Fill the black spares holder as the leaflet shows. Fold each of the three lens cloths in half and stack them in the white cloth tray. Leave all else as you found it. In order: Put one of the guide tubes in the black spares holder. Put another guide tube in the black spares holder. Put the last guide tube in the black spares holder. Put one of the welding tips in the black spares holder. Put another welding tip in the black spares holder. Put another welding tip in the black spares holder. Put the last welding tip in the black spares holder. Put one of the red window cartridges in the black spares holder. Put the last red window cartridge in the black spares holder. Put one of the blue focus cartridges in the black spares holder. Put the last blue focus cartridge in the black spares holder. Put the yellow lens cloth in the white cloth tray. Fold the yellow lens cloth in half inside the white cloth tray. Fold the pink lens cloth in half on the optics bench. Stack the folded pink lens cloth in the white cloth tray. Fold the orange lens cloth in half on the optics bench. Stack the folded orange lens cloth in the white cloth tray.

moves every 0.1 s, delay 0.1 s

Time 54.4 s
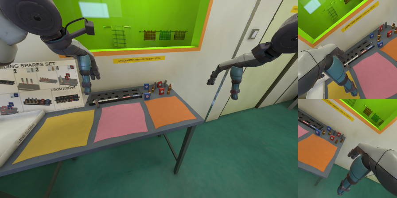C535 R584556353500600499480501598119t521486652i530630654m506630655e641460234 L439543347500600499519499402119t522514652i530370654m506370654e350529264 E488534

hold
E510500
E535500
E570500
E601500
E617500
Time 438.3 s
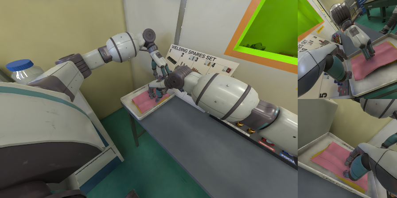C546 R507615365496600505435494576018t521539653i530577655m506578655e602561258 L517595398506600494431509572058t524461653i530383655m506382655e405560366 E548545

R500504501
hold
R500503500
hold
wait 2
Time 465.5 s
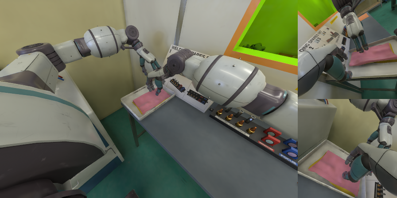C546 R506599368499600500435499576030t521533654i530583654m505583655e600552263 L499591405508600496412508546058t524461653i530383655m506382655e383546358 E548545

R510497512500501499500
hold
R502499502
hold
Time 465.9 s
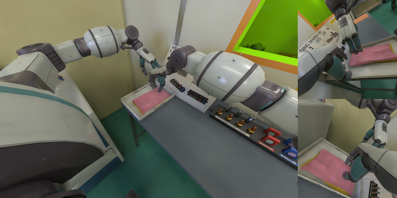C546 R510598372500600500435500576030t521533654i530583654m505583655e599551265 L499591405508600496412509546058t524461653i530383655m506382655e384546358 E548545

hold
E494499
E476497
E448493
E415488
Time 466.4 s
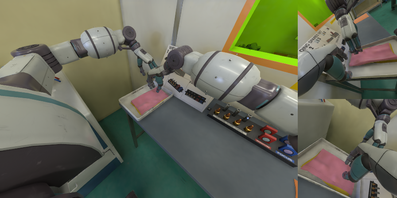C545 R504598372500600500432500573030t521533654i530583654m505583655e597551269 L492591405508600496410509542058t524461653i530383655m506382655e378546353 E546545

E384483
E359480
E341477
E331476
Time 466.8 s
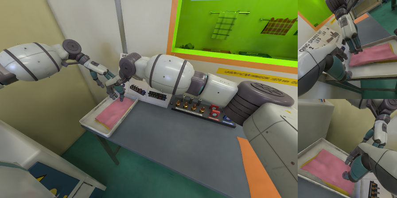C541 R439600360500600500407500536030t521533654i530583654m505583655e569553309 L414593384509600500400509498058t524461653i530383655m506382655e336547286 E519541

E331475
E339477
E357479
E381483
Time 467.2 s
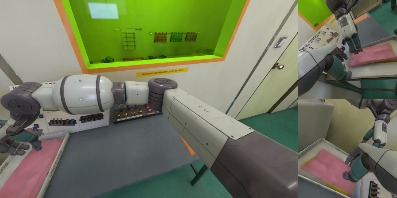C536 R369602293500600500405500469030t521533654i530583654m505583655e502555335 L334595296507600506424509435058t524461653i530383655m506382655e335549171 E480535

E413487
E447492
hold
hold
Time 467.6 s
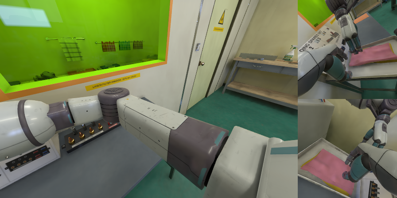C533 R354603242500600500423500436030t521533654i530583654m505583655e462556329 L321596232504600508453509412058t524461653i530383655m506382655e367551115 E459532

hold
hold
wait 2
R504500501 L503499503t498519501i500501500m500501500
R509499503t500496500i500504500m500504500 L508498508i500505500m500505500
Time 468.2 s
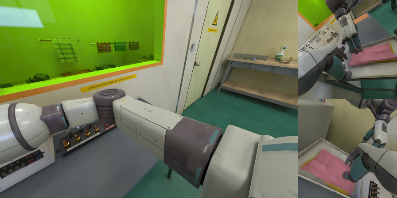C533 R354603240500600500424500435030t521533654i530583654m505583655e461556329 L321596230504600508454509412059t524461653i530383655m506382655e368551114 E458532

R516497506t500492500i500507500m500507500 L514497515t498516500i500508500m500508500
R523496509t500490500i500510500m500510500e516496517 L520495521i500510500m500510500
R531495511t500490500i500509500m500509500e521494522 L527494527i500510500m500511500
R537494514 L532493532i500511500m500511500
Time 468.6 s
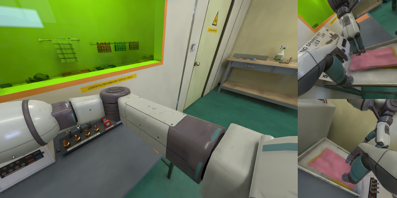C533 R361602243500600500424500435047t521524654i530592654m505592655e465556333 L327595236504600507454508412068t521480653i530393655m506391655e368552115 E458532

R542493515 L535492536500501500500i500510500m500511500
R544492516 L537491539t500498500i500501500m500499500
R545493517e535496526 L539493539500503500500t500502500i500501500m500501500e489512522
R545494518e536496525 L539493538500504500500t500500501i500502500m500503500
